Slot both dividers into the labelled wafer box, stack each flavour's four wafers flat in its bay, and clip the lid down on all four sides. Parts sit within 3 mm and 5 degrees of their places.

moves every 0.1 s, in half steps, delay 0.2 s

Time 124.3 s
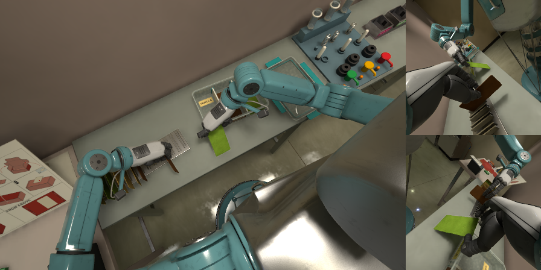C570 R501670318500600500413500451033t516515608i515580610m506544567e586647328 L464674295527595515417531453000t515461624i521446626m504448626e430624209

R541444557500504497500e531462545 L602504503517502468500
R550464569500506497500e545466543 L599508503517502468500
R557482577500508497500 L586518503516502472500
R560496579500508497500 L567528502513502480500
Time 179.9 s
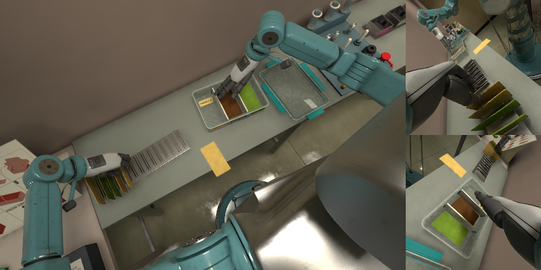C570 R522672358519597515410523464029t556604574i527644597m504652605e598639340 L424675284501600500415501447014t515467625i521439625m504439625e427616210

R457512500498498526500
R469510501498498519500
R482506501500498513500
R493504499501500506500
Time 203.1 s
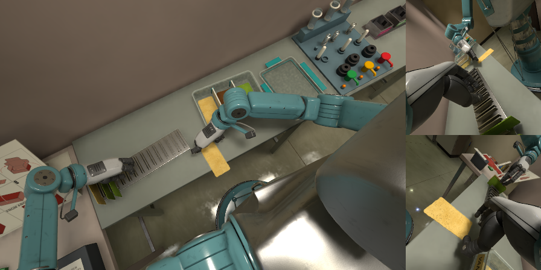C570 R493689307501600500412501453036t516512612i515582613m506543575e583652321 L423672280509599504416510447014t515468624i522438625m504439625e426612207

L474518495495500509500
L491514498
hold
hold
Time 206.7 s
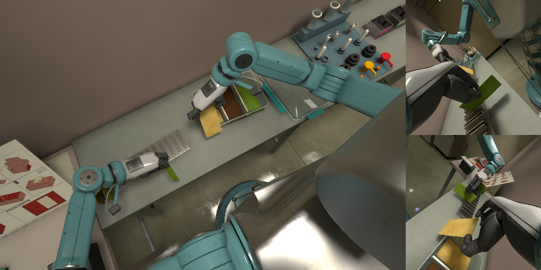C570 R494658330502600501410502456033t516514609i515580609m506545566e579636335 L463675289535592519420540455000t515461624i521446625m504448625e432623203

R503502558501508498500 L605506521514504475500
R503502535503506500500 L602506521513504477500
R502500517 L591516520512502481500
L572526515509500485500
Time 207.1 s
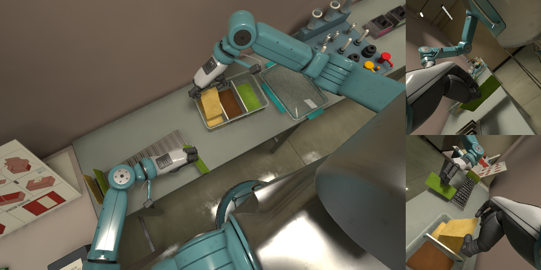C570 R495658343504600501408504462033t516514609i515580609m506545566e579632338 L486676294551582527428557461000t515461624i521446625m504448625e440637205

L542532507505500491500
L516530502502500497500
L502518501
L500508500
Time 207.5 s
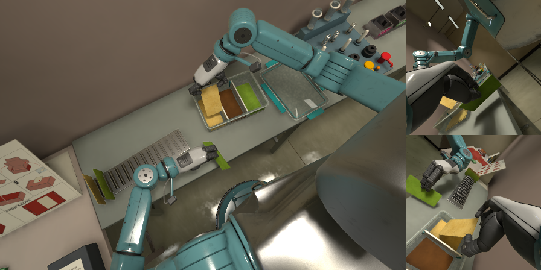C570 R495658343504600501407504463033t516514609i515580609m506545566e579632338 L497681296556577531432564464000t515461624i521446625m504448625e447646207

hold
hold
R506522479499498502500 L500502500500504500500
R513542464498496503500 L500504500502506501500
R513552467 L502508501503508502500
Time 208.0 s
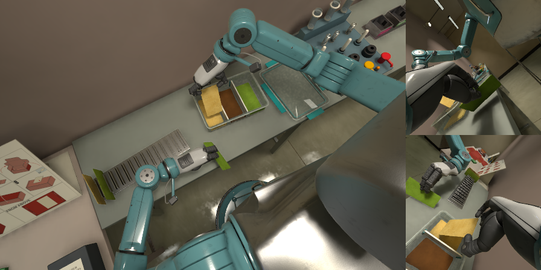C570 R495658343503600501407504462033t516514609i515580609m506545566e580634338 L497682296556577530432564465000t515461624i521446625m504448625e447647207

R507546485 L502510501505512504500
R496534512 L502508501504510501500
R485522536 L502506501503508502500
R477520553 L500504500502504501500
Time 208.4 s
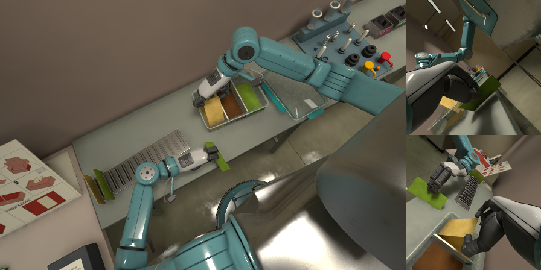C570 R497668338502600500408502461033t516514609i515580609m506545566e583639335 L497684296557577528429564471000t515461624i521446625m504448625e448648210

R475524562
R478532554
R485538539
R492540517
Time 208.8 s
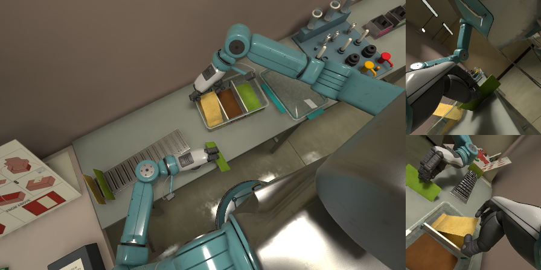C570 R492673349502600500408502461033t516514609i515580609m506545566e576634335 L497685296558577528428564474000t515461624i521446625m504448625e448648211

R500538500
R503528492
R504516495
hold
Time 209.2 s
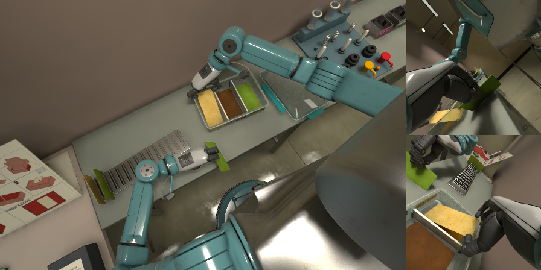C570 R491681352502600500408502461033t516514609i515580609m506545566e575636334 L497685296558577528428564474000t515461624i521446625m504448625e448648211

R501502498
hold
hold
hold
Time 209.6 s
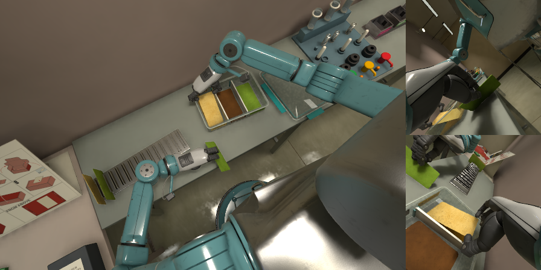C570 R491683351502600500408502461033t516514609i515580609m506545566e575636333 L497685296558577528428564474000t515461624i521446625m504448625e448648211

R500500503
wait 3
Rt499502500i500498500 Lt500498500i500501500
Rt501500500i500499500 L498502499t500499500i500501500m500501500
Rt500499501i500501501 Lt500501500i500499500m500499500
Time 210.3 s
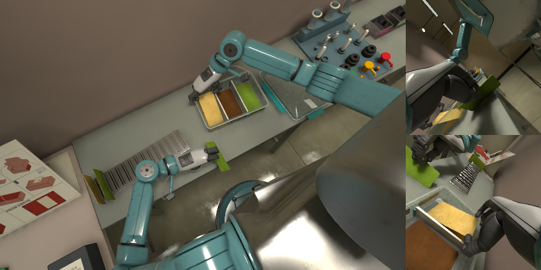C570 R491683352502600500408502461033t516514609i515580609m506545566e575636333 L497685296558577528428564474000t515461624i521446625m504448625e448648211

Rt500498503i500502503 Lt500502500i500498500m500498500
Lt500502500i500497500m500497500
Rm500499504 Lt500503500i500497500m500496500
Rt500499501m500499505 Lt500505500i500495500m500493500
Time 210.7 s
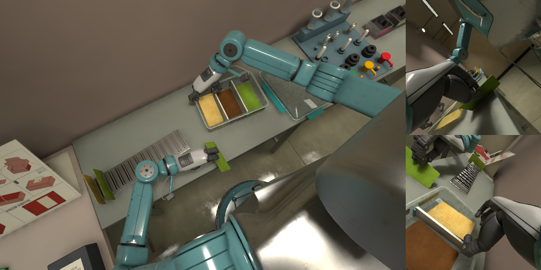C570 R491683352502600500408502461035t516513610i515582611m506545566e575636333 L497685296558577528428564474003t515463625i521444625m504446626e448648211

Rm500499505
hold
Ri500500501m500500501
hold
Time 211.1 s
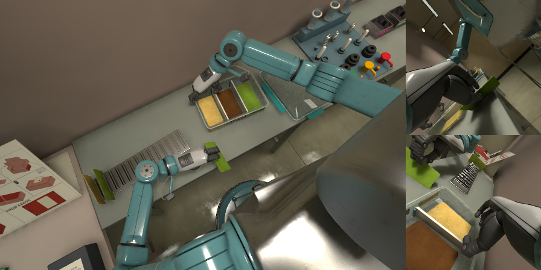C570 R491683352502600500408502461036t516512612i515582612m506543571e575636333 L497685296558577528428564474013t515467625i521440625m504440625e448648211

R500500500
R500492500 L494500498
R501480498 L489500494
R501472476m500500501 L485492491
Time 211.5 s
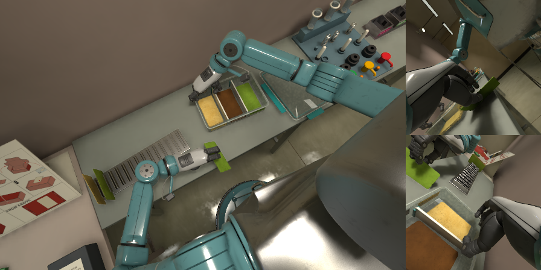C570 R491682352502600500408502461036t516512612i515582613m506543571e575636334 L497685296558577528428564474014t515468625i521439625m504439626e448648211

R502472446500498500500m500500502 L482482491
R501482417499494502500 L479466488
R502494400499494502500m500500502 L475454486
R504502394500494500500 L457450484498498503500e463452482
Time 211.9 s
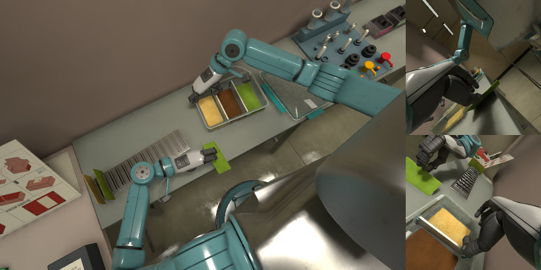C570 R492677344502600501408502460036t516512612i515582613m506543573e578639333 L493682294558577528428564473014t515468625i521439625m504439626e445645208

R503504391500494500500 L436454481495498509500
R502506393499494502500 L418468479491496515500
R501512397499494502500 L408488482488494519500
R502532423499496502500 L402498482487494520500
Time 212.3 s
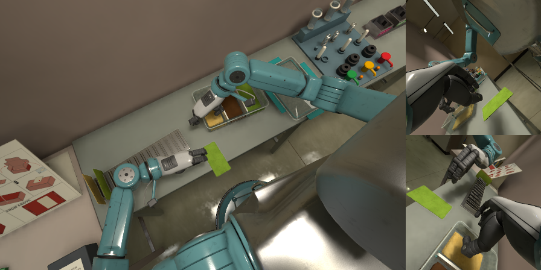C570 R492677321501600501410501456036t516512612i515582613m506543574e581647327 L482672290553580527425560471014t515468625i521439625m504439626e437633204

R502556456 L402500482487494520500
R502556481500498500500 L402500482487494520500e474444498
R501542496 L402500482488494521500
R500522500 L402498480488494521500
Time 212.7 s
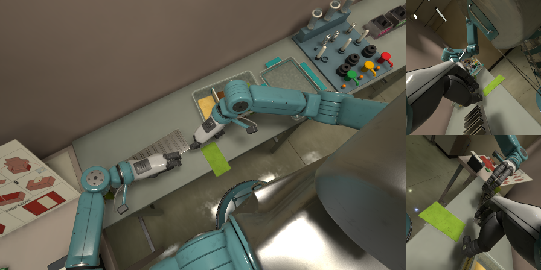C570 R493685307500600500411500454036t516512612i515582613m506543574e582652321 L461672286540589521419545462014t515468625i521439625m504439626e432622203

L404500481486494522500
L402500482486494522500
L402500482487494523500
L402500482488494521500
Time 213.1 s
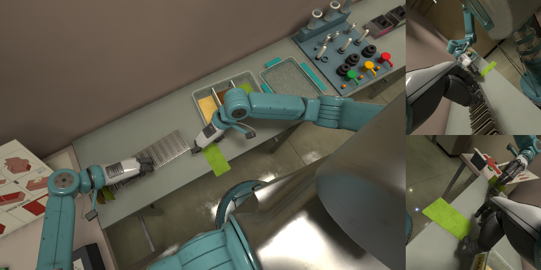C570 R493689307500600501412500453036t516512612i515582613m506543574e583653320 L440672282525596513415528455014t515468625i521439625m504439626e428614204

L405502482487494520500
L409502483487494520500
L418502485488494519500
L445508490492496514500
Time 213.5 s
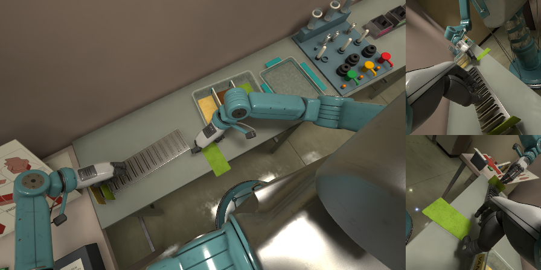C570 R493689307500600501412500453036t516512612i515582613m506543574e583653320 L418672278510599506414511449014t515468625i521439625m504439626e427613208

L472516496
L490514500498500503500
L497506500
hold
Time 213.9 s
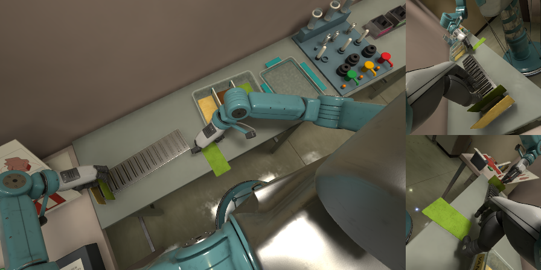C570 R493689307500600501412501453036t516512612i515582613m506543574e583653320 L408674275502600501415502447014t515468625i521439625m504439626e426615211

hold
R502508501 L500510500502498501500
R502516501498498499500 L500520500
R502524501498496499500 L500526500
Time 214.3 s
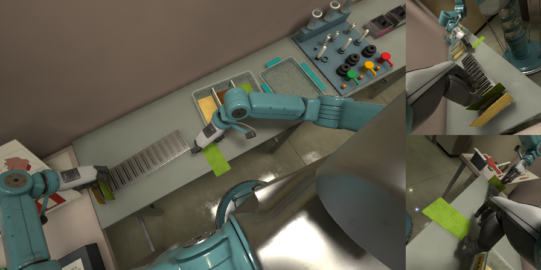C570 R493690307500600501412500453036t516512612i515582613m506543574e583653320 L407675275501600501415501447014t515468625i521439625m504439626e426615211

R502526501 L499524502
R502524501 L499516502
R502518501 L498508499499498502500
hold
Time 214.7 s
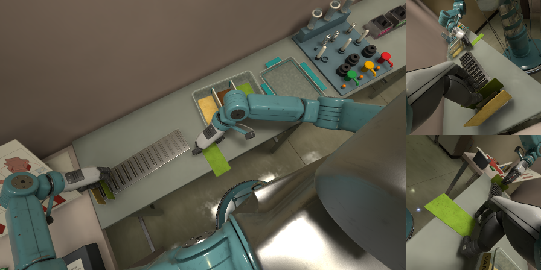C570 R493695307501600500412501452036t516512612i515582613m506543574e583654319 L407680276501600501416501446014t515468625i521439625m504439626e427618212

hold
hold
R503508500t500502497i500499497 Lt500496500i500501500m500502500
Rt501505495i501496495 Lt500493500i500505500m500506500
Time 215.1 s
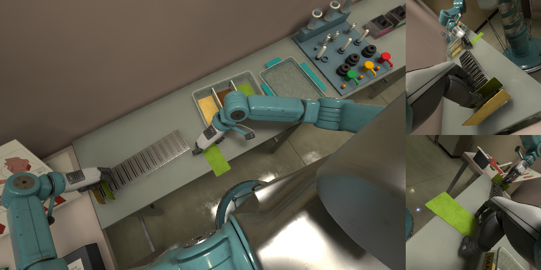C570 R493695307500600500412500452036t516512612i515581613m506543574e583654319 L407681275500600500416500446014t515468625i521439625m504439626e427618212

R501508498i501495495
Rt501504497i501495497 Lt500494500i500505500m500506500
Rt499502500i500497501 Lt500494500i500505500m500506500
R500498500t499503500i500495501m500500497 L498498499i500505500
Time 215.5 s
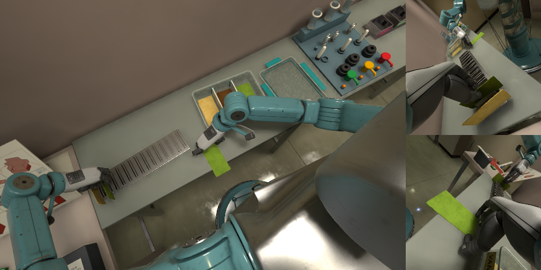C570 R493696307501600500412501452032t517515608i516581608m506543574e584654319 L407680275500600500416500446002t515461625i521444625m504445626e427618212

R505488504 L498488499t500497499i500502500m500502499
R509474512m500500497 L502478501t500493497i500501499m500502498
R514448521m500500497 L519468505502502497500e495470486
R519426528 L541466509506502492500
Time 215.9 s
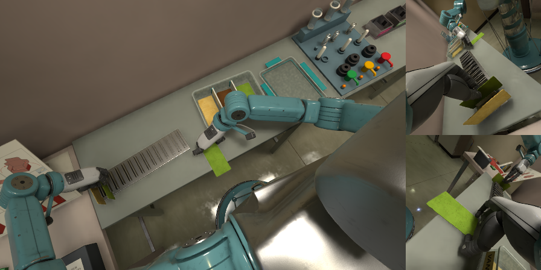C570 R494694308501600500412500452032t516515608i515580610m506543571e584654320 L407678275500600500416500446000t515461625i521446626m504446626e427617211

R524414531m500500497 L569478516508502486500t500495499i499502499
R526410535 L591494520509502482500
R526410538m500500497 L600502522512502479500
R528410539 L600504522513502480500
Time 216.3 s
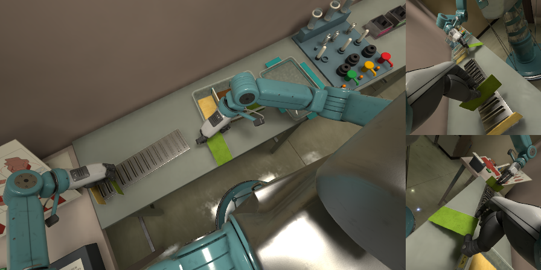C570 R499676315500600500412500452032t516515608i515580610m506543568e587649327 L421673279509599505416510447000t515460625i521445625m504446626e427611207

R538422549 L600504522513502480500
R548438562500502497500 L601504523512504479500e513528490
R557462577500506497500 L601504523512504479500
R561482585500508497500 L601504523512502479500
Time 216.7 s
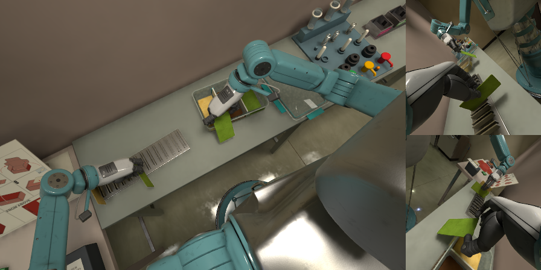C570 R507660325501600500412501452032t516515608i515580610m506543566e590642335 L443674284523596514417527451000t515459625i521445626m504446626e429615203

R565498589500510497500 L600504522513502480500
R565502589501510498500 L600504522513502480500
R563504585502508497500 L600504524512502479500e524552506
R556504574502506497500 L600504524512504479500
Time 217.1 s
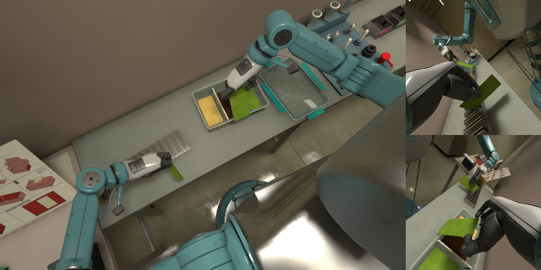C570 R521658344502600500409502458032t516515608i515580610m506543566e602638340 L465675289538590522422543455000t515459625i521445626m504446626e433625203

R541502555500506497500 L598504523513504480500
R526500535 L597506522513502480500
R512500517501502498500 L585516518511502483500
L565526515508502486500
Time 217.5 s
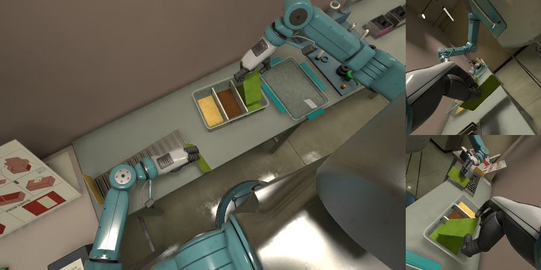C570 R530658356504600500408503462032t516515608i515580610m506543566e609636342 L487676294551581528429558461000t515459625i521445626m504446626e440638205

L537532508
L513530503
L501518498
hold
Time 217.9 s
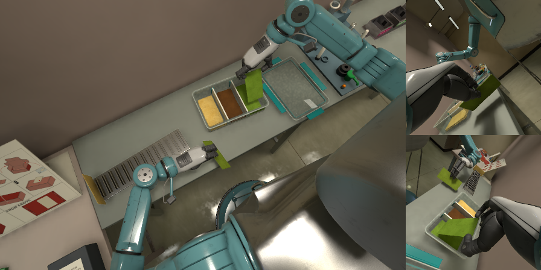C570 R530658357504600501407504462032t516515608i515580610m506543566e609636342 L496681296556577531432564464000t515459625i521445626m504446626e447646207

hold
hold
R505524486499498504500 L499502502500502500500
R510548477498496509500 L499504502503506500500
R512556479 L500508500504510501500
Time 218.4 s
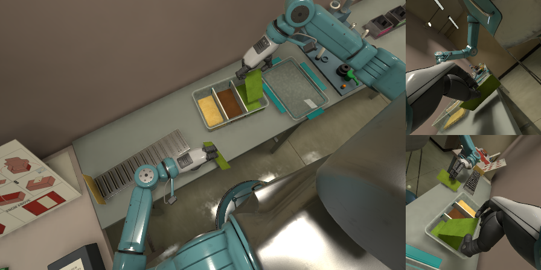C570 R530658357504600501407504462032t516515608i515580610m506543566e610637341 L496682296556577530432564464000t515459625i521445626m504446626e447646207

R507548488 L500510500503512502500
R495534509 L500510500503510502500
R485522532 L500506500502508501500
R480520548 L500504500
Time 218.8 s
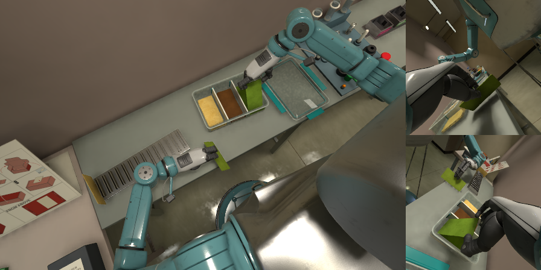C570 R532669353500600500408500461032t516515608i515580610m506543566e614642337 L496684296558577528429564471000t515459625i521445626m504446626e447648210

R478524554
R480530545
R485536532
R493538515
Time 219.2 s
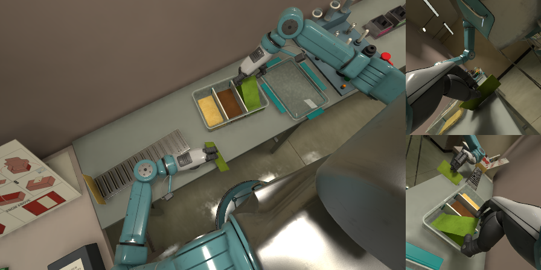C570 R528674363500600500408500461032t516515608i515580610m506543566e606640339 L496685296558577527428564473000t515459625i521445626m504446626e447648211

R500534500
R504524495
R504514495
hold
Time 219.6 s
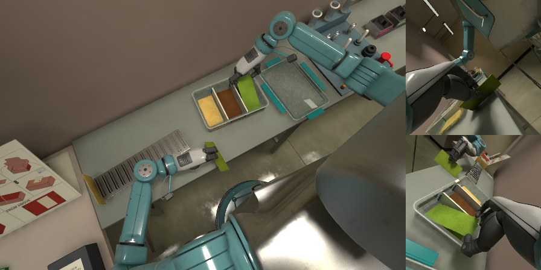C570 R527682365500600500408500461032t516515608i515580610m506543566e605641338 L496685296558577527428564473000t515459625i521445626m504446626e447648211

hold
R500500500
hold
Rt499502500i501496499m500501500 Lt499496498m500501499
Rt499501500i500499500m500501500 L498500499t500499500i500501500m500501500
Rt500499501i500501501m500499500 Lt500501500i500499500m500499500
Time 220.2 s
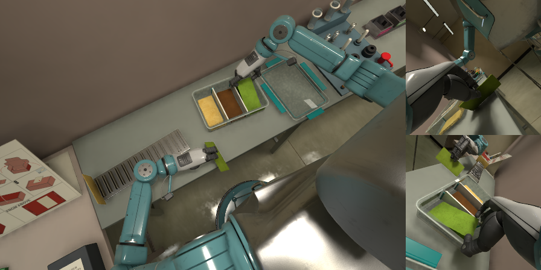C570 R527683365500600500408500461032t516514608i515580610m506543566e605642337 L496684296558577527428564473000t515459625i521445625m504446626e447648211

Rt500498502i499502503m500499500 L498500499t500501500i500498500m500499500
Rt500498503i500502503 Lt500502500i500498500m500498500
Rt500498502m500500504 Lt500503500i500497500m500497500
Rm500500506 Lt500507500i500495500m500494500
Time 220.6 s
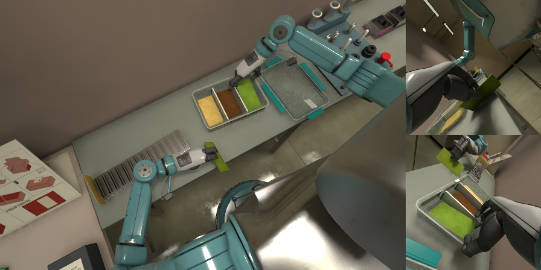C570 R527683365500600500408500461034t515513610i515582612m506543566e605642337 L496684296558577527428564473002t515461625i521443626m504445626e447648211

Rm500500506 Li500495500
Li500498500
R500494500 L497502498
R500482500 L492502497e492492497
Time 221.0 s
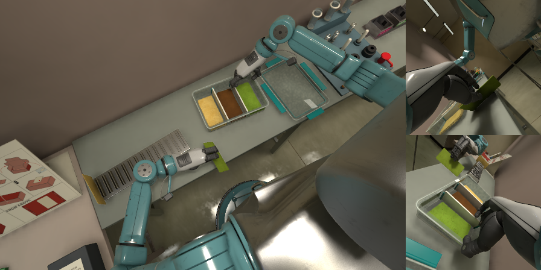C570 R527683365500600500408500461036t515512611i515582613m506543572e605642337 L496684296558577527428564473013t515467625i521438626m504439626e447648211

R493472489 L486496495
R479470466m500501501 L482486491
R464476439500498500500 L479472488t500500499
R454490419500496500500m500500501 L475456486
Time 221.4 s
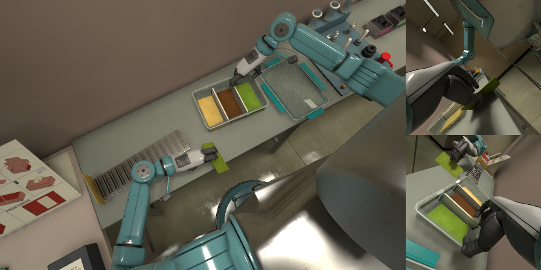C570 R526679364500600500408500461036t516512611i515582613m506543573e605641338 L494684295558577527428564473014t515468625i521439626m504439626e445646210

R447498411500496500500m500500501 L461448482499500502500
R444502406499496502500 L438452479495496509500
R443502407499496502500 L416466475492494514500
R446502407498496499500 L403484475489492517500e462430481
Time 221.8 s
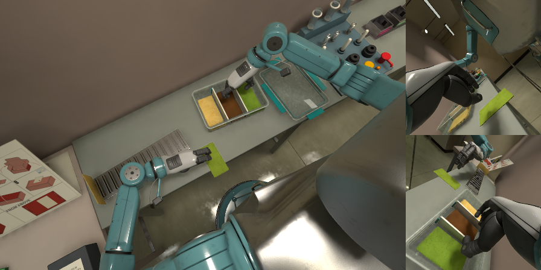C570 R516677346500600501409500459036t516512611i515582613m506543574e600645334 L487675292557578527427563472014t515468624i521439626m504439626e440637205

R446502407498496499500 L396496477488492519500
R444500409500496500500 L395500479487492520500
R446502410502496501500 L396500477487490520500
R447508408500496500500 L397500476487490520500
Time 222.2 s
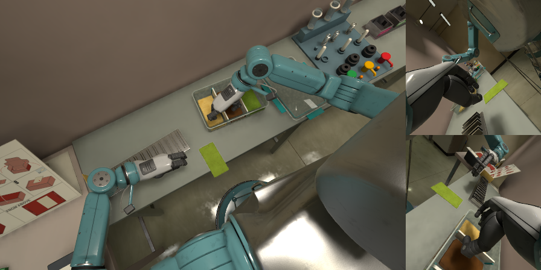C570 R504677326501600500410501456036t516512611i515582613m506544574e590648329 L465672286545586523422550463014t515468624i521439626m504439626e433624202

R456524423 L397500476486492522500e480450502
R470546451500498500500 L396500477486492522500e481454508
R486556476 L396500480487490520500e484462511
R496548492 L396500480487490520500e486472515
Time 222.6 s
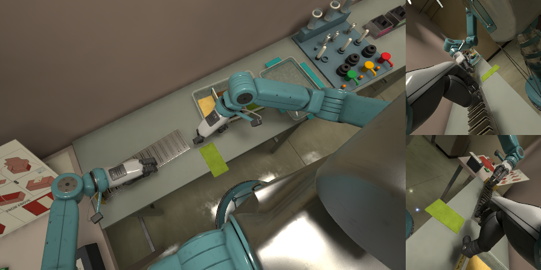C570 R494681309501600500411501454036t516512611i515582613m506544574e582651322 L442672281530594517418534454014t515468624i521439626m504439626e429614202

R500528497 L396502477486492522500e489476514
R500512500 L396502477486492522500
R502504501 L400502478487492520500
L406502480487492520500
